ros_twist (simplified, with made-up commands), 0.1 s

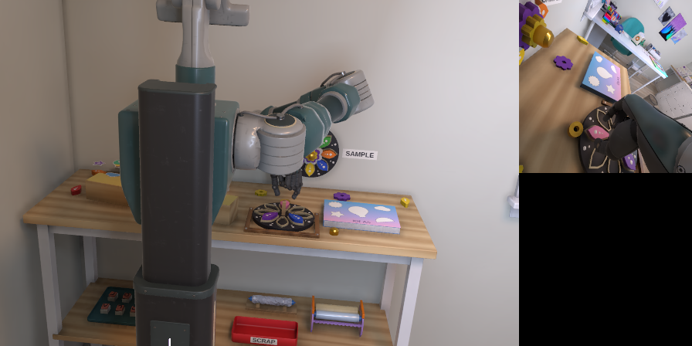R 499 -182 55, -1 -1 -100, -28 -96 1, 21, tips 15 22 124, 15 72 126, 6 44 74, -10 39 65, -21 40 58. Base. Camera -934 -203 639, 94 7 -34, 9 -99 5

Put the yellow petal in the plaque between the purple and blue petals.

twist: {linear: {x: 0.018, y: -0.040, z: -0.001}, angular: {x: -0.03, y: -0.15, z: 0.09}}
gripper: {position: 0.023}
thumb: {thumb_x: 0.000, thumb_y: 0.000, thumb_z: 0.000}
index: {index_x: 0.000, index_y: 0.000, index_z: 0.000}
middle: {middle_x: 0.000, middle_y: 0.000, middle_z: 0.000}
ring: {ring_x: 0.000, ring_y: 0.000, ring_z: 0.000}
little: {little_x: 0.000, little_y: 0.000, little_z: 0.000}
cmd_vel: {linear: {x: 0.000, y: 0.000}, angular: {z: 0.00}}
